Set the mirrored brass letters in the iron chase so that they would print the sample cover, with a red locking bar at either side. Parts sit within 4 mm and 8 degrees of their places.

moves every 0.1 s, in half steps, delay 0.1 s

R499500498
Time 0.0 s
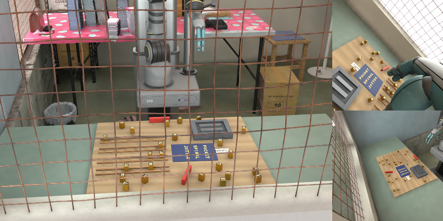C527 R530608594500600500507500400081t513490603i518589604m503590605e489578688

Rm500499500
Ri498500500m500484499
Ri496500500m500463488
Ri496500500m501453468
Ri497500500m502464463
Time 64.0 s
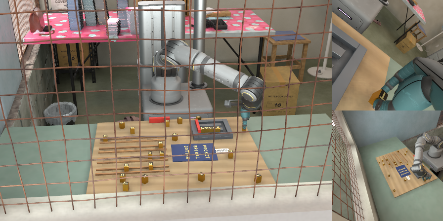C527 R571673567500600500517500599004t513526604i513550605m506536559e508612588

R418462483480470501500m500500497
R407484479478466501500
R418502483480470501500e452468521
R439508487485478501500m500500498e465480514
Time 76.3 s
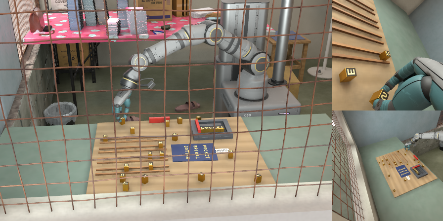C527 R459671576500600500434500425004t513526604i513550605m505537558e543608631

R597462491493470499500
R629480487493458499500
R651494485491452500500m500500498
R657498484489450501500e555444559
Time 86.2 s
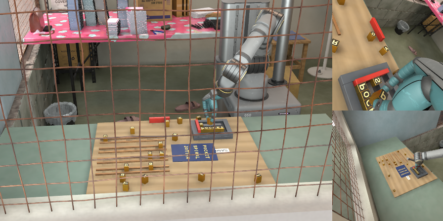C527 R539665563501599485453514587005t513526604i514550605m506538553e593593612

R489506526499552489500
R492508515499534494500
R496506509500518496500
hold
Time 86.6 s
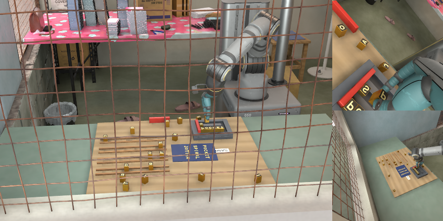C527 R536666568502598483488517598005t513526604i514550605m506538553e589595610

R498500501500502500500
hold
R500500500
R500500500
R500504500501500497500
R500508500503502496500
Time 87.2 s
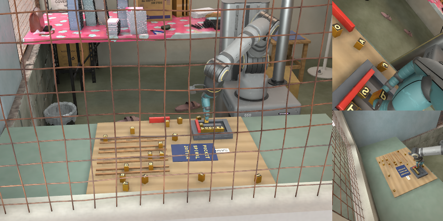C527 R536667569502598483491517598005t513526604i514550605m506538553e589595609

R499512498504502495500
R499514498504502495500
R497514499503502494500
R498514501
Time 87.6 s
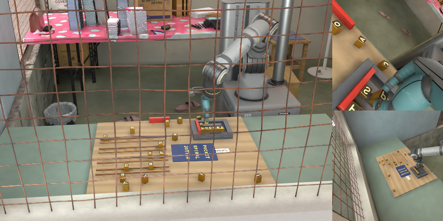C527 R536668569504599485493516598005t513526604i514550605m506538553e588597608

R498514501
R500512500t502512497
R501510502
R500508504
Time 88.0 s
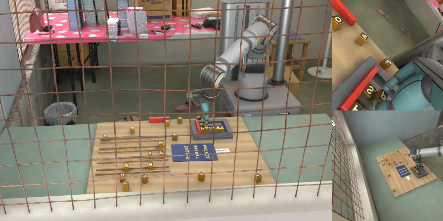C527 R536671569506599485494515599005t514526604i514550605m506538553e587598607

R501506506503500501500
R498506505505500502500
R499508498514500501500
R496508493522500502500
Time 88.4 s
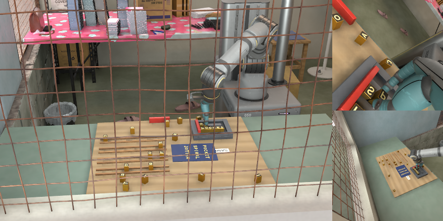C527 R536672570505599487493514599005t514526604i514549605m506538553e587598606

R494510489526500502500t502513496i501489496
R493508490523500501500t502509497i501492497
R494504492514500501500t500503499i500498499
Rt500499500i501500500
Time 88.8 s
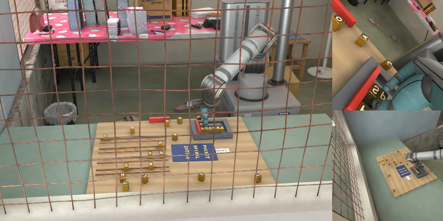C527 R535674569504600500493500600005t514526604i513549605m506538553e586605601

R499498498t500498500i500501500
Rt500497500i500501500
Rt500497500i500501500
hold
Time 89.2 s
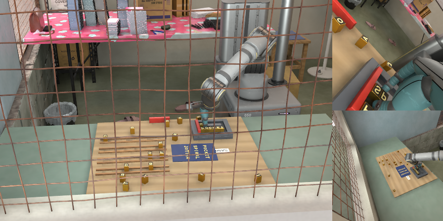C527 R535674568504600503493497600008t513524604i513552605m506538553e585607600

Rt501497501
hold
R500494500t501496501
R499476498t501496500
